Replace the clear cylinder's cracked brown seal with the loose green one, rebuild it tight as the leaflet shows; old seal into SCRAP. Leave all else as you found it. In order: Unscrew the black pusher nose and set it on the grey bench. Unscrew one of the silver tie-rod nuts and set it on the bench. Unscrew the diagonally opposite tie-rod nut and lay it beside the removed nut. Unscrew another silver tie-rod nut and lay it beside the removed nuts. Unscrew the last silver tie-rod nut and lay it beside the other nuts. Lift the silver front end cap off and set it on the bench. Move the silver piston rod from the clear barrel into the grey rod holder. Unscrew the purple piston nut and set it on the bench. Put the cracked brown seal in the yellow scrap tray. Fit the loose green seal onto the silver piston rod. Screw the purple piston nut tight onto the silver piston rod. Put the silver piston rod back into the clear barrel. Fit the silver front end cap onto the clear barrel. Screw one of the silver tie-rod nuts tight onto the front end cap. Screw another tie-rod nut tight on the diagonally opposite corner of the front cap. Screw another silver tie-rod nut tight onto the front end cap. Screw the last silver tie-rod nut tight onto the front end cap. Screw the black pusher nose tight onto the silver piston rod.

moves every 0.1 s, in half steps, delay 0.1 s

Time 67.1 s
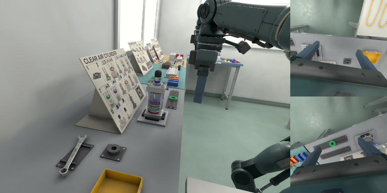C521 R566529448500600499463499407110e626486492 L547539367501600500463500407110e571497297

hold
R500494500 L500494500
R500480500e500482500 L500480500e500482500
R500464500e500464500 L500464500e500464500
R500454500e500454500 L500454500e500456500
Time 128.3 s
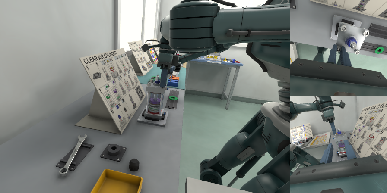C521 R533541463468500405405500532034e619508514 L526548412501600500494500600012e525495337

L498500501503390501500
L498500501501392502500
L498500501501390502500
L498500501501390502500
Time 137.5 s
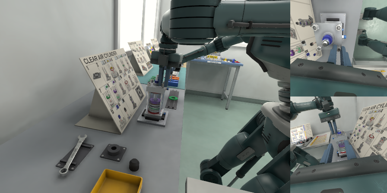C521 R533541463468500405405500532034e619508514 L526548412500600500597500475012e525492337

L498500501503390501500
L498500501503390501500
L498500501501392502500
L498500501501390502500
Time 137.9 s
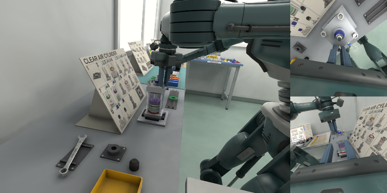C521 R533541463468500405405500532034e619508514 L526548412500600500583500555012e525493337

L498500501503390501500
L498500501503390501500
L498500501501392502500
L498500501501390502500
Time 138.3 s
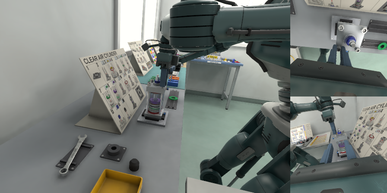C521 R533541463468500405405500532034e619508514 L526548412500600500515500599012e525495337

L498500501503390501500
L498500501503392501500
L498500501503390501500
L498500501503390501500
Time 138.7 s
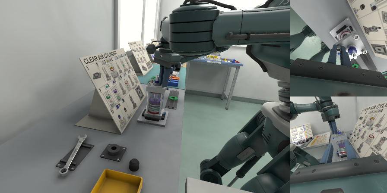C521 R533541463468500405405500532034e619508514 L526548412500600500436500577012e526497337

L498500501501398502510
L498500501500438500509
L500500500502478499500
hold
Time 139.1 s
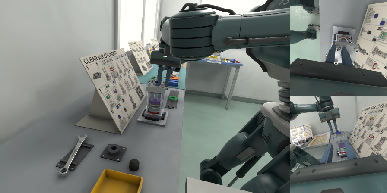C521 R533541463468500405405500532034e619508514 L526548412500600500404500528021e526498337

L500500500500508500500
L500500500498548501500
L500500500498590501500
L500500500500606500500
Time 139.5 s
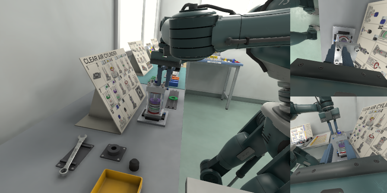C521 R533541463468500405405500532034e619508514 L526548412500600500420500559021e526497337

L500500500500608500500
L500500500498610501500
L500500500498610501500
L501500502499610498500
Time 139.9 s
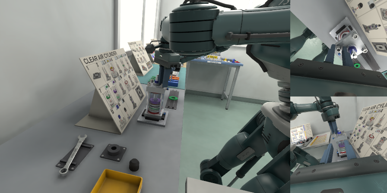C521 R533541463468500405405500532034e619508514 L526548412500600500479500598021e525495336

L500500500499610498500
L500500500498608501500
L500500500498608501500
L500500500500610500500
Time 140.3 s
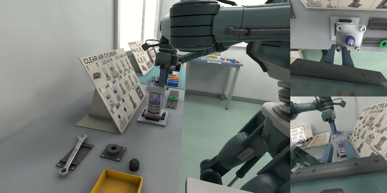C521 R533541463468500405405500532034e619508514 L526548412500600500567500574021e525493337

L500500500500610500500
L500500500498610501500
L500500500498610501500
L500500500497610499500
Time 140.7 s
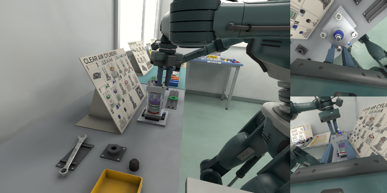C521 R533541463468500405405500532034e619508514 L526548412500600500600500500021e525492336

L500500500497610499500
L500500500500608500500
L500500500500610500500
L500500500497610499500
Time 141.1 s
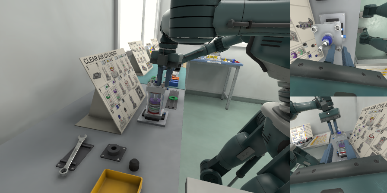C521 R533541463468500405405500532034e619508514 L526548412500600500567501425021e525491336

L500500500497602499500
L500500500500562500500
hold
L500500500500502500500
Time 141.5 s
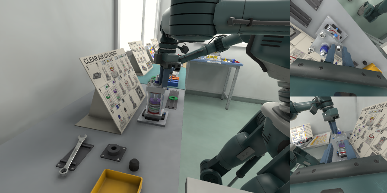C521 R533541463468500405405500532034e619508514 L526548412500600500524500403021e525490336

hold
L500500500500500500479
hold
hold
hold
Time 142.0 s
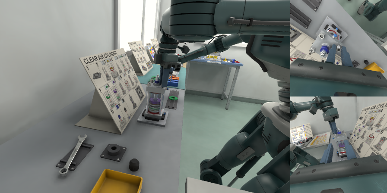C521 R533541463468500405405500532034e619508514 L526548412500600500524500403013e525490336

L500500500500492500500
L500500500500452500500
L500500500502410499500
L501500502502390499500
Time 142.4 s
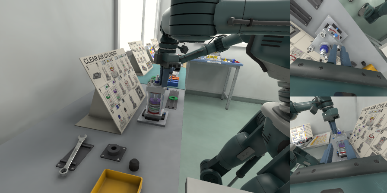C521 R533541463468500405405500532034e619508514 L526548412500600500547500412012e525491336

L499500503503386501500
L499500503503386501500
L499500503503386501500
L499500503503388501500
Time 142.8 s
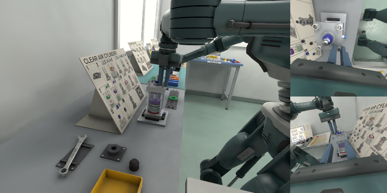C521 R533541463468500405405500532034e619508514 L526548412500600500599500489012e525492337

L499500503503388501500
L498500501503388501500
L498500501501386502500
L498500501501386502500
